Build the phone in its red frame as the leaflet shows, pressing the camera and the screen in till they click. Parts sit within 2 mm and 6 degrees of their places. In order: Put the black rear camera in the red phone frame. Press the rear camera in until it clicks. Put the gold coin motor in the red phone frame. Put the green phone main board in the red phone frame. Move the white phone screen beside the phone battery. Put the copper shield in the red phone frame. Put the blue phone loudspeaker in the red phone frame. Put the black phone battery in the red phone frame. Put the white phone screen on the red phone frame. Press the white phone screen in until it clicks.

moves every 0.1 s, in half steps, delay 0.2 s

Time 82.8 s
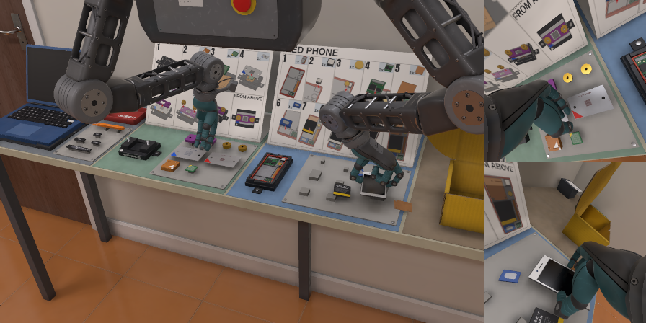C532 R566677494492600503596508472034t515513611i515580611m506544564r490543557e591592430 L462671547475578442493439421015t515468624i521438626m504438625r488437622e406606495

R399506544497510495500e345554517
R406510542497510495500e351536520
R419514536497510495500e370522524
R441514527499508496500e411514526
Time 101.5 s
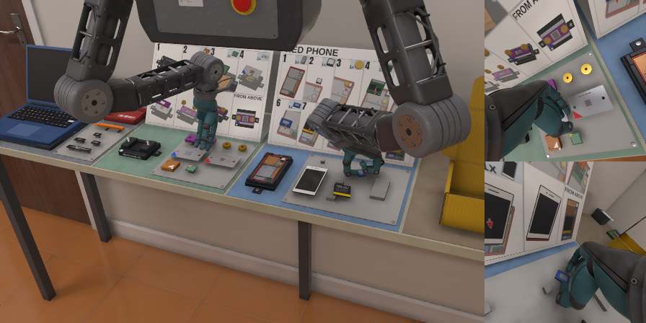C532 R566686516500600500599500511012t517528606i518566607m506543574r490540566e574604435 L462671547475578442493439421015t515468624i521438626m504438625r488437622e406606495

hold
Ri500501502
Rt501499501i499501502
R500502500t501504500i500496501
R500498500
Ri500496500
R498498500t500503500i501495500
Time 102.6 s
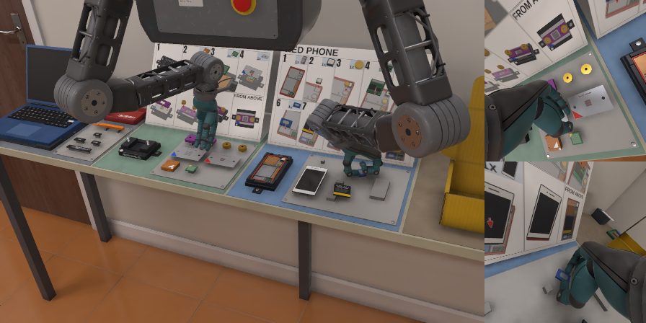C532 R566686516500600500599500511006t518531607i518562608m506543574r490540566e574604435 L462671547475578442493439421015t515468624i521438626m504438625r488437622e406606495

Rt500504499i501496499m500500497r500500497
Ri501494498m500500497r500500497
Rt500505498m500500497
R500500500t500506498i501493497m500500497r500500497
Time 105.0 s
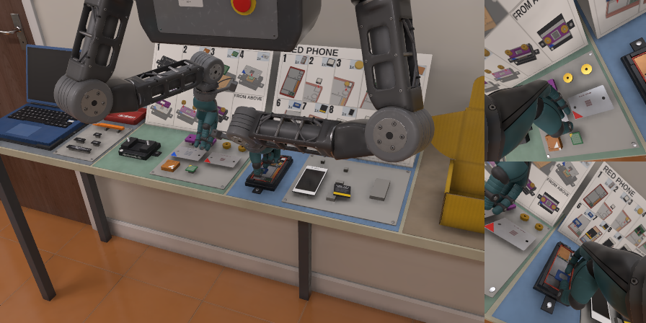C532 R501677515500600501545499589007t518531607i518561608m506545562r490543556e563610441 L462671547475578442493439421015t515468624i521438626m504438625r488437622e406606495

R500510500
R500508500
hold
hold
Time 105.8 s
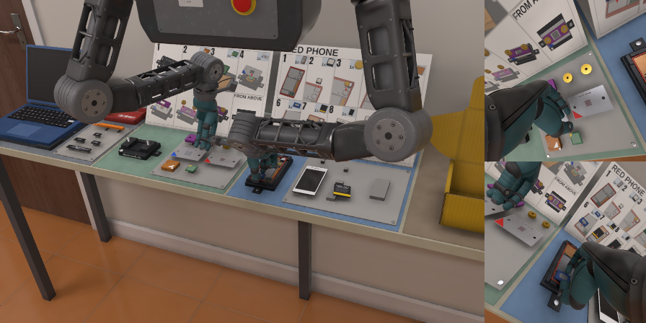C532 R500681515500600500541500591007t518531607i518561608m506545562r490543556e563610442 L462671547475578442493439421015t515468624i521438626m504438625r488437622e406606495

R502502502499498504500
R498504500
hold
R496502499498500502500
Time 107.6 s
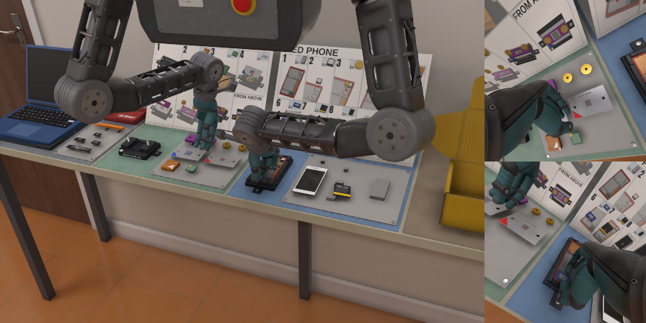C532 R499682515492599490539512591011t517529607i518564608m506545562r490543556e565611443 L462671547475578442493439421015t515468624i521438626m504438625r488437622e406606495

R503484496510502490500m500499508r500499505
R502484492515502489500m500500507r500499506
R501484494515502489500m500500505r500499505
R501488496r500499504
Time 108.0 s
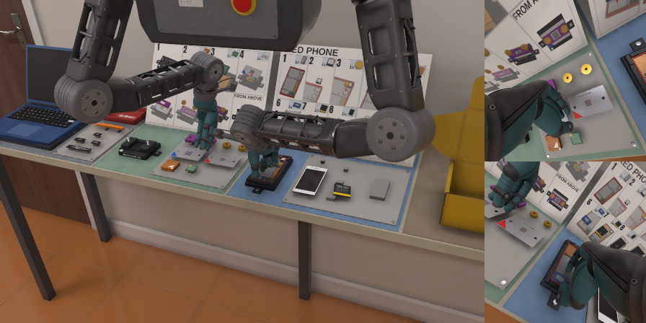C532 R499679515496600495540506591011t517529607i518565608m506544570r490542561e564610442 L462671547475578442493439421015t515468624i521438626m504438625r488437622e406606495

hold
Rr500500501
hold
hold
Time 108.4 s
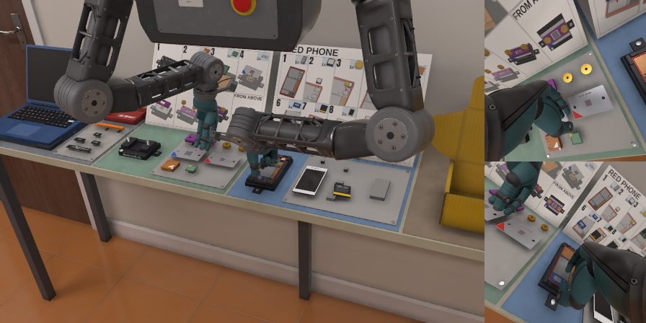C532 R500677515500600500541500591011t517529607i518565608m506543574r490540565e564610440 L462671547475578442493439421015t515468624i521438626m504438625r488437622e406606495

R506492499500490500500t499490500i498511499
R515484495502478500500t498488501i498513499
R537482489504456503500t499488502e597478506
R559484484503438507500t499495500
R580488480501426506500i500501500
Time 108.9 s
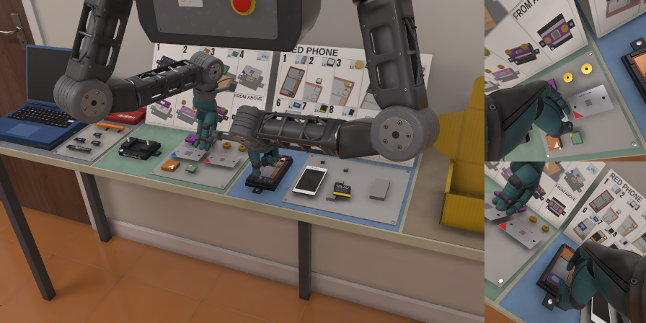C532 R501675514499600501532499595025t516519607i516576607m506543574r490540566e573608440 L462671547475578442493439421015t515468624i521438626m504438625r488437622e406606495

R587490475500420508500
R589494474500416508500
R591498474500418510500
R585500477498426508500
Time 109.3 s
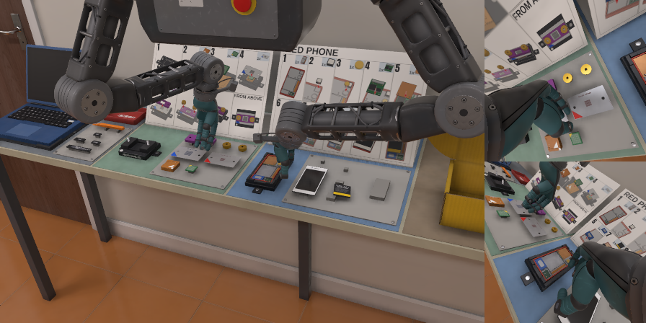C532 R515673510495600501487499599029t516516607i516578607m506543574r490540566e597597443 L462671547475578442493439421015t515468624i521438626m504438625r488437622e406606495

R574504479496434507500
R563504482496442507500
R551506488497456505500e540450543
R539506492497466504500e527466538
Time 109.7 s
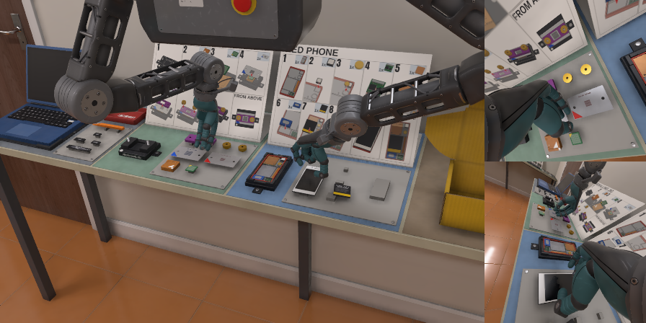C532 R531673504491600496439498579029t516516607i516578607m506543574r490540566e619577452 L462671547475578442493439421015t515468624i521438626m504438625r488437622e405606495

R529508490495470503500e522474541
R530506492498470502500e522474552
R530506492498470502500e522472560
R524506493497472504500e518476563
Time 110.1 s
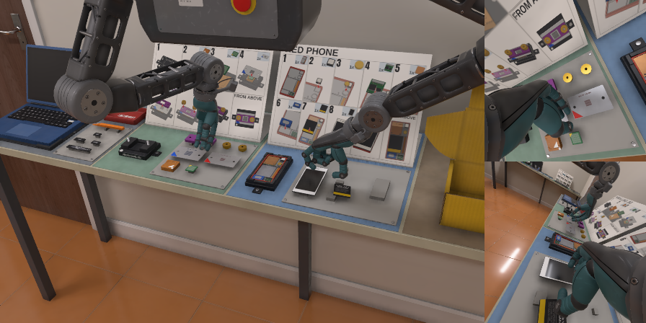C532 R540674502490599492420497560029t516516607i516578607m506543574r490540566e626569460 L462671547475578442493439421015t515468624i521438626m504438625r488437622e406606495

R519508496498478502500
R513506497498480502500
R513506495498482502500e507482573
R515506497498482502500e504482568
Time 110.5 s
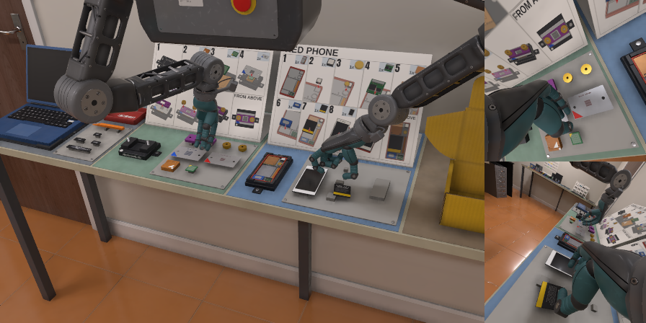C532 R545675501490599489410496544029t516516607i516578607m506543574r490540566e630564472 L462671547475578442493439421015t515468624i521438626m504438625r488437622e406605495

R515508495498482500500e500486557
R515510495498480500500e498496528
R513514497498480502500e499508496
R509510498498486502500e498514481
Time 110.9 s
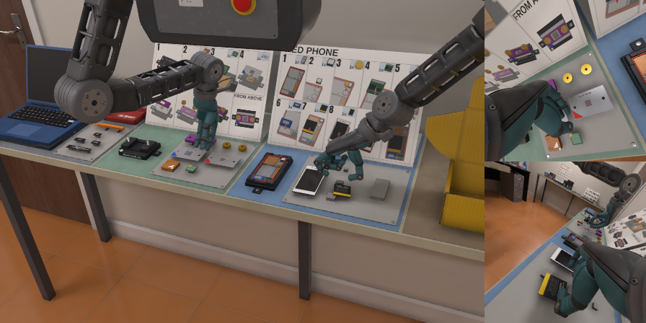C532 R549677500491599487405496532029t516516607i516578607m506543574r490540566e631561485 L462671547475578442493439421015t515468624i521438626m504438625r488437622e406606495

R502504498e498508489
R500500502500498500500e500500498
R500500500
hold
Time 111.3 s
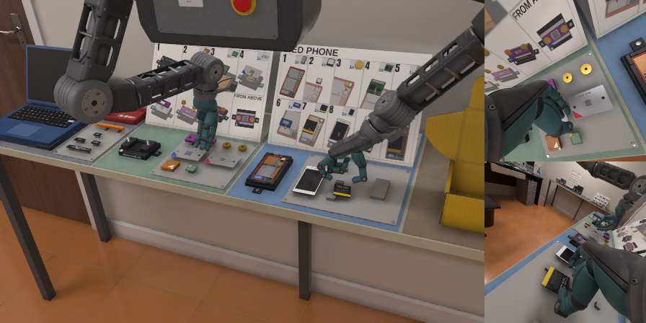C532 R551678499492599485403496523029t516516607i516578607m506543574r490540566e630562483 L462671547475578442493439421015t515468624i521438626m504438625r488437622e406606495

hold
R500510490504500501500
R499520484508500502500e495520464
R497524483e493524464
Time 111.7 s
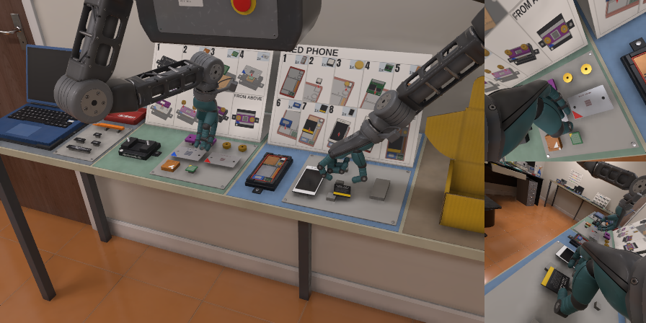C532 R551678499492599485403496522029t516516607i516578607m506543574r490540566e630562483 L462671547475578442493439421015t515468624i521438626m504438625r488437622e406606495

R498520491504500501500e494518478
R498514500e496512491
R500510500e496510491
R500506498e496508489
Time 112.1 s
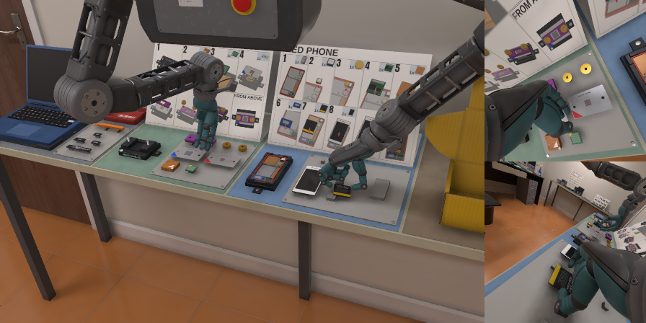C532 R550683497491599488403494522029t516516607i516578607m506543574r490540566e629566478 L462671547475578442493439421015t515468624i521438626m504438625r488437622e406606495

R500504498e498506489
R500502500e499504494
hold
hold
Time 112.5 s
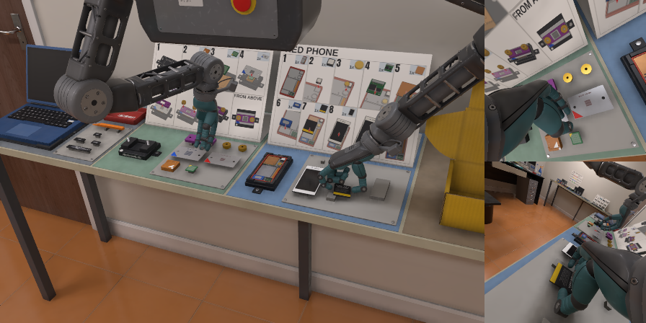C532 R550684496491599489403494522029t516516607i516578607m506543574r490540566e628568476 L462671547475578442493439421015t515468624i521438626m504438625r488437622e406606495

hold
Rt501505499i501495500
hold
Ri500495500
Rt500503500i500495500
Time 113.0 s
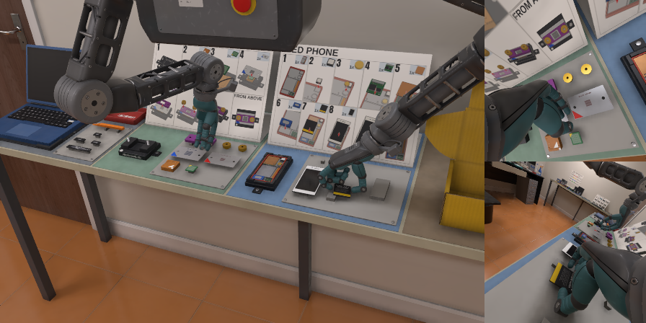C532 R550684497491599489403494522026t516518607i516576607m506543574r490540566e628568476 L462671547475578442493439421015t515468624i521438626m504438625r488437622e405606495

Rt500499500i500499500
Rt500501499i501497499m500500499r500500499
Rt500504499i501496499m500500497r500500497
Rt500506499i500495499
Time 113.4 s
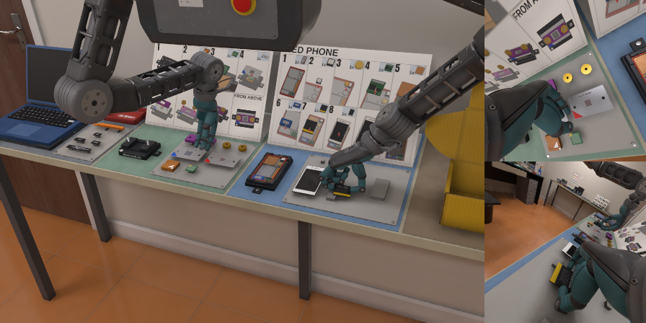C532 R550684497491599489403494522023t516520607i517573608m506543574r490540566e628568476 L462671547475578442493439421015t515468624i521438626m504438625r488437622e405606495

Rt500506499i500493499m500500497r500500497
Rt501507498i501493498m500500497r500500497
Rm500500497
Rm500500497r500500497
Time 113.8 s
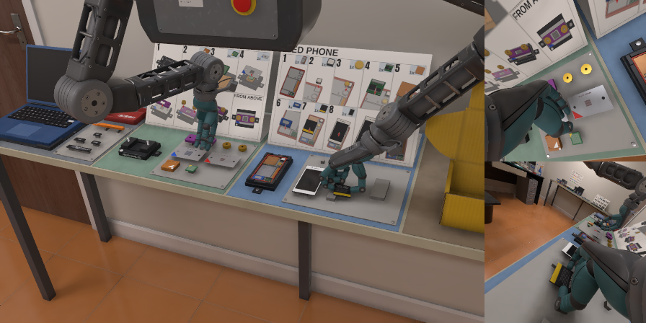C532 R550684497491599489403494522023t516520607i517572608m506544570r490541562e628568476 L462671547475578442493439421015t515468624i521438626m504438625r488437622e405606495

Rt500507498m500500497r500501497
R500500500
R500492500m500500497r500501498
R498482500e502490488
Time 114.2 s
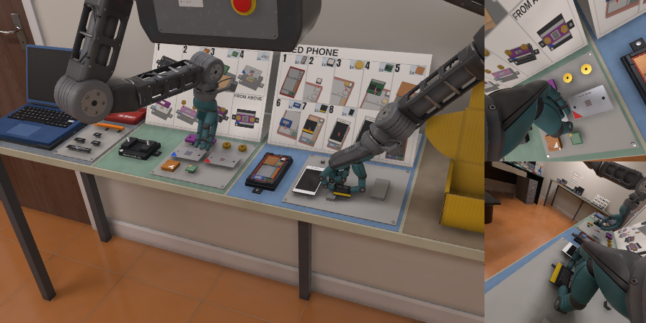C532 R550684497491599489403494522023t517520607i517572608m506544566r490541559e628568476 L462671547475578442493439421015t515468624i521438626m504438625r488437622e405606495

R493470505500502498500m500501498r500501498e504486480
R484464509502504498500e503488478
R465468519503506496500e498504479
R450474526503506495500e488526479
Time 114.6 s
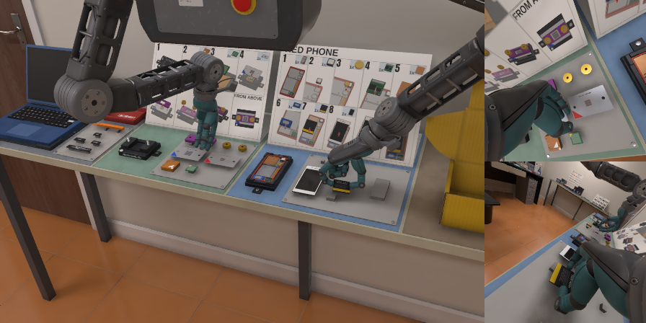C532 R549680497492599489403495523023t516520607i517572608m506544564r490542557e629566474 L462671547475578442493439421015t515468624i521438626m504438625r488437622e406606495

R435480536506508493500
R423484545508510491500
R411488553508512489500
R404492558508514489500
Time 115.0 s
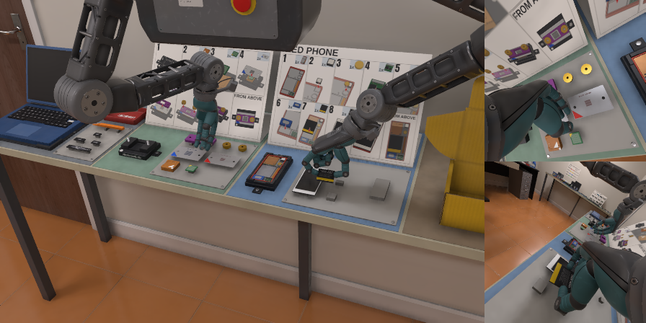C532 R539675503495600493404497527023t516520607i517572608m506545564r490543556e627570470 L462671547475578442493439421015t515468624i521438626m504438625r488437622e406606495

R402496559508516489500
R402502557508514491500
R407508554508514491500
R423512545506512491500
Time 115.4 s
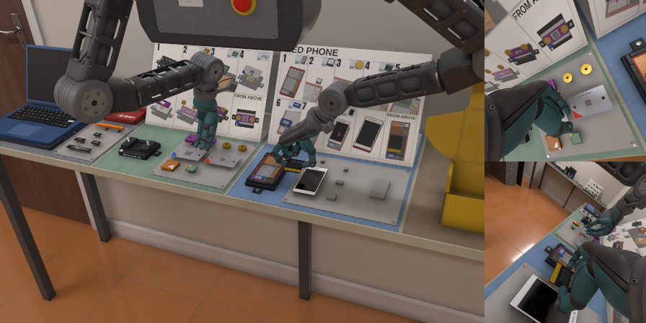C532 R519674515502600498407502536023t516520607i517572608m506545564r490543556e618587472 L462671547475578442493439421015t515468624i521438626m504438625r488437622e406606495

R442514533506510493500
R465518519505506495500
R482520508503502496500
R493518503
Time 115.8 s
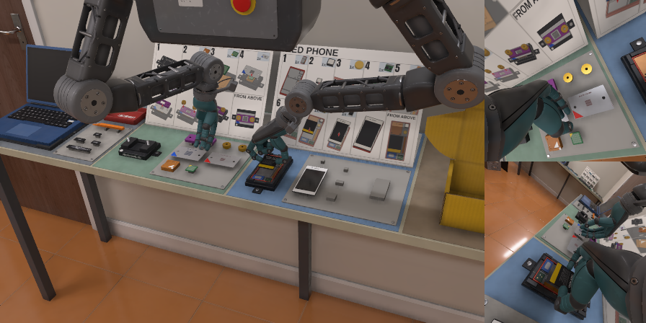C532 R505676524507600501410506544023t516520607i517572608m506545564r490543556e604601476 L462671547475578442493439421015t515468624i521438626m504438625r488437622e406606495

R500514502
R502510500
hold
hold
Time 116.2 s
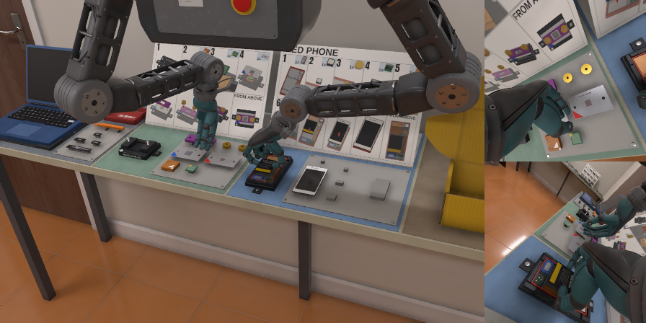C532 R504680524508600502410507544023t516520607i517572608m506545564r490543556e600604477 L462671547475578442493439421015t515468624i521438626m504438625r488437622e406606495

hold
R500502500507498506500
R500504498512496509500
R501506496
R500506498504500503500
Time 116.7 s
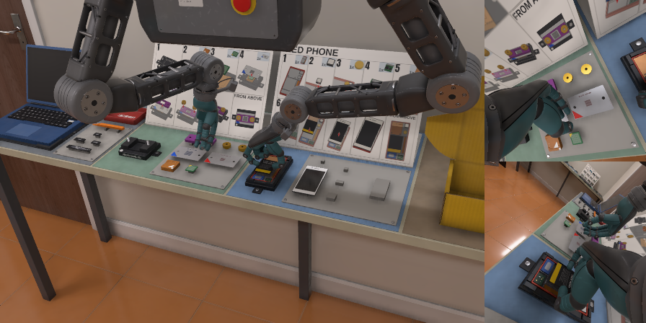C532 R504680525507600504410505544023t516520607i517572608m506545564r490543556e600604476 L462671547475578442493439421015t515468624i521438626m504438625r488437622e406606495

R497504504
R500504502
R500504502
R500504500
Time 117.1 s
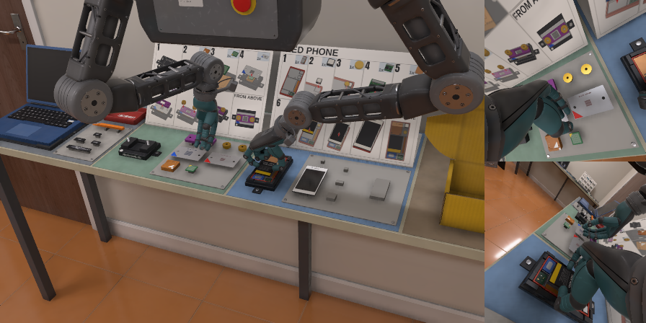C532 R503681524504600508410500543023t516520607i517572608m506545564r490543556e601603474 L462671547475578442493439421015t515468624i521438626m504438625r488437622e406606495

R498504498499500504500
R501504496499500506500
R501504496498498510500
R500504498496498509500
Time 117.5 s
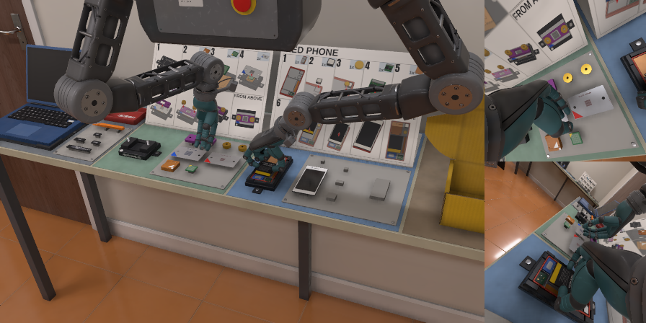C532 R503682524503600508410499543023t516520607i517572607m506545564r490543556e601603474 L462671547475578442493439421015t515468624i521438626m504438625r488437622e406606495

R502504500
R502504500498500502500
hold
hold
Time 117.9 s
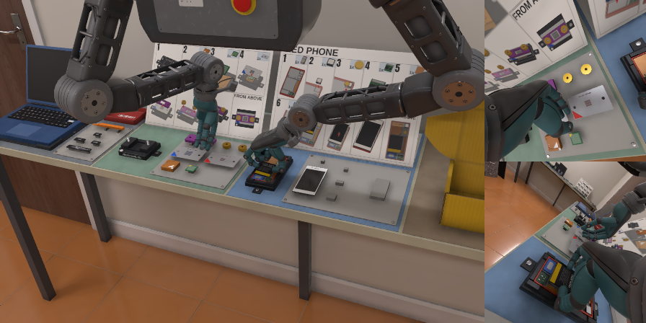C532 R503682524497600506409495542023t516520607i517572607m506545564r490543556e602602476 L462671547475578442493439421015t515468624i521438626m504438625r488437622e406606495

R502502500t500505499i500495499m500500499
Rt500502500i500498500m500500499
R502500500t500499500i500501500m500500501
Rt499497500i500503500m500500501
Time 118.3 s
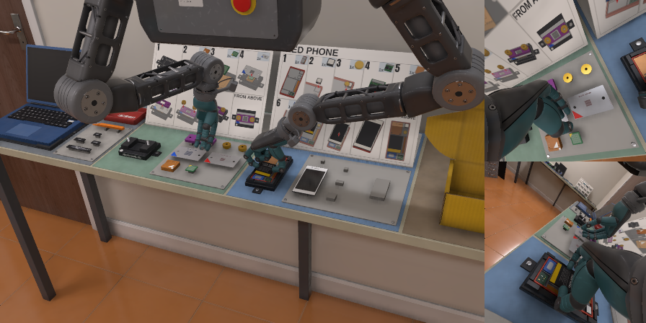C532 R503682524497600505410495542023t516520607i517572608m506545563r490543556e603602476 L462671547475578442493439421015t515468624i521438626m504438625r488437622e406606495

R500496500t499496500i500504500
R500492500i500503500
R502486498498500500500t500499500m500500501r500500501
R502482498494502499500m500499505r500499505
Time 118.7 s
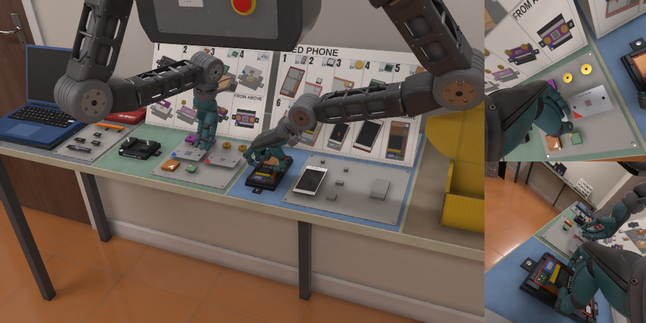C532 R503681524497600505410495542028t516517607i517576608m506545564r490543556e603602476 L462671547475578442493439421015t515468624i521438626m504438625r488437622e406606495

R504482499493502496500m500500506
R502482498493502496500i499500500m500500506r500499505
R502488498495502497500m500500506r500499505
R500496500r500499505
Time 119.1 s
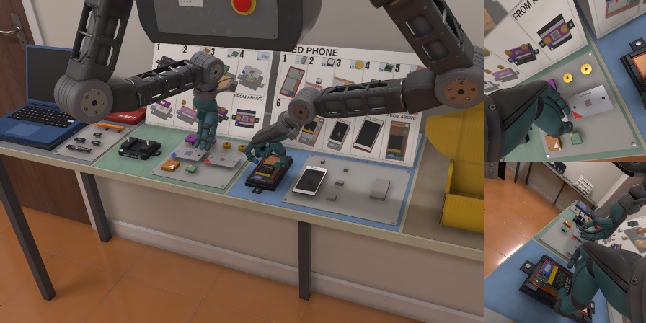C532 R504678523499600501410499543028t516517607i517576608m506544570r490541561e604601477 L462671547475578442493439421015t515468624i521438626m504438625r488437622e406606495

hold
hold
hold
R509490496t499493508i499507509
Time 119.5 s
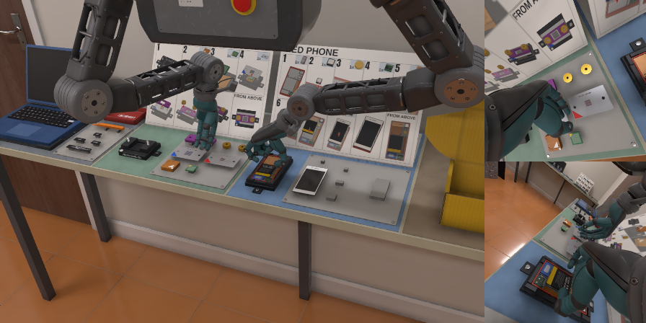C532 R504677523500600500410500544028t516517607i516576608m506544574r490540566e604601477 L462671547475578442493439421015t515468624i521438626m504438625r488437622e406606495

R522480490500498500500t499492509
R549478480i499507507
R571484472
R589494463500498500500
R594502460
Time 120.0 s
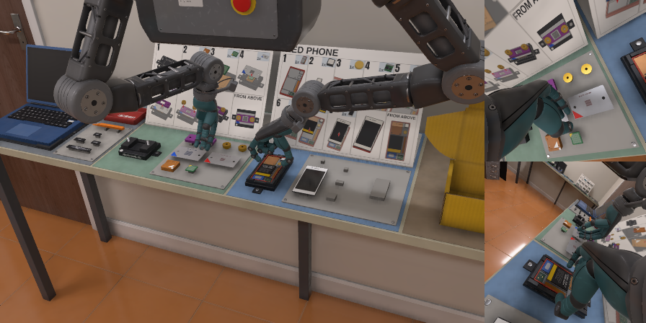C532 R509674522500600500410500543039t515510615i515584616m506544574r490540566e608597475 L462671547475578442493439421015t515468624i521438626m504438625r488437622e405606495

R583508464500498500500
R563512472
R540516484
R527518489
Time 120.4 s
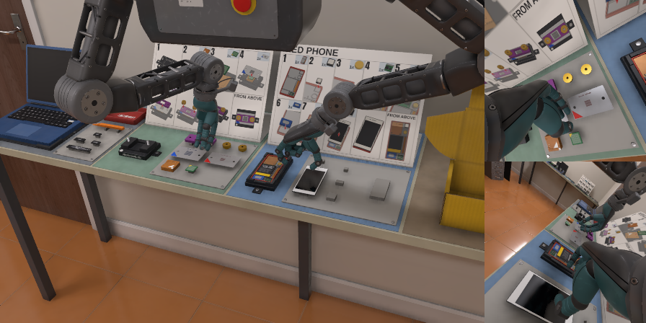C532 R527674514500600500409500542040t515509616i515585617m506544574r490540566e619584467 L462671547475578442493439421015t515468624i521438626m504438625r488437622e405606495

hold
R504504499
hold
R500500500
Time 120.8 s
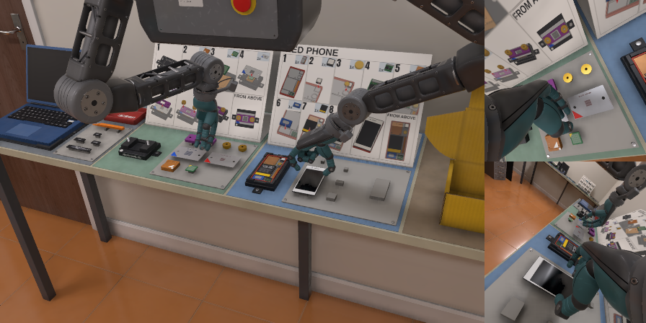C532 R533677511500600500409500542040t515509616i515585617m506544574r490540566e621580465 L462671547475578442493439421015t515468624i521438626m504438625r488437622e405606495

hold
R498504498498498498500
R493512494
R489518492498498498500
R493520494
R498516498
